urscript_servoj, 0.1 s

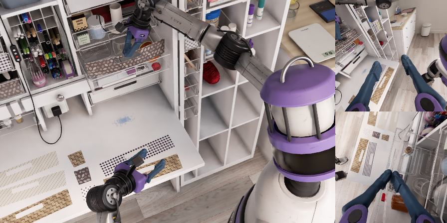R joints 88 38 -58 36 -96 90 -49, 688 -439 389, 30 32 -90, 72 -70 -1, 0. L joints 51 19 -44 99 -78 70 -44, 437 -54 385, -22 -90 -37, -97 24 0, 50. Torso joints 310. Camera 128 528 1421, 25 -58 -78, -93 -36 -3
servoj([1.5356, 0.6716, -1.0194, 0.6300, -1.6688, 1.5665, -0.8597]) # right
rq_move(255) # right
servoj([0.8977, 0.3383, -0.7757, 1.7335, -1.3657, 1.2201, -0.7671]) # left
rq_move(128) # left
set_torso([0.310])

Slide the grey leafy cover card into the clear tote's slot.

servoj([1.5073, 0.7033, -1.0154, 0.7082, -1.6664, 1.5482, -0.8354]) # right
